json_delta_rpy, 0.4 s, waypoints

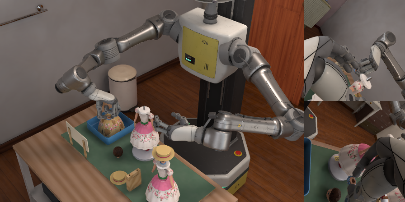R 694 -9 183, 12 20 -97, -80 60 3, 7, tips 17 34 122, 18 67 123, 7 48 71, -11 46 62. L 592 219 262, -29 -95 -7, -96 29 0, 58, tips 13 -14 133, 26 -88 135, 7 -88 135, -11 -43 71. Base. Camera 1463 1016 1239, -56 -56 -61, -70 71 -1

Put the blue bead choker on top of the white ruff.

{"right": {"position": {"x": -12.6, "y": 20.4, "z": 107.9}, "rotation": {"roll": 0.0, "pitch": 0.1, "yaw": 0.0}, "grip": 0.00, "thumb": {"thumb_x": 0.0, "thumb_y": 4.1, "thumb_z": -1.1}, "index": {"index_x": 0.8, "index_y": -4.7, "index_z": -2.1}, "middle": {"middle_x": 0.0, "middle_y": 0.0, "middle_z": -0.4}, "ring": {"ring_x": 0.0, "ring_y": 0.2, "ring_z": -0.7}}, "left": {"position": {"x": -0.2, "y": -0.4, "z": -0.2}, "thumb": {"thumb_x": 0.1, "thumb_y": 0.5, "thumb_z": 0.0}, "index": {"index_x": 0.0, "index_y": -0.2, "index_z": 0.0}, "ring": {"ring_x": 0.0, "ring_y": 0.0, "ring_z": 0.1}}, "base": {"forward": 0.0, "left": 0.1, "turn_left": 0.0}}
